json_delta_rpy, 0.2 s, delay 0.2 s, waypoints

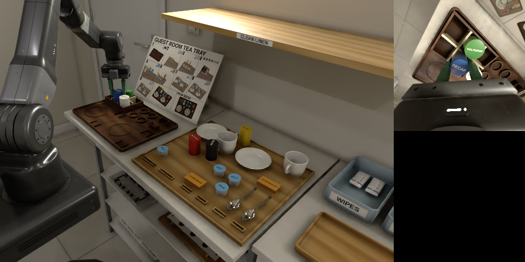R 551 301 935, -2 -1 -100, 63 -78 -1, 41. Base. Camera -119 -700 1459, 66 54 -52, 65 -76 4

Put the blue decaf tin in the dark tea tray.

{"arm": {"position": {"x": -0.7, "y": -0.4, "z": -11.8}, "rotation": {"roll": 0.0, "pitch": -0.9, "yaw": 0.1}, "grip": 0.29}, "base": {"forward": 0.4, "left": -0.4, "turn_left": 0.0}}
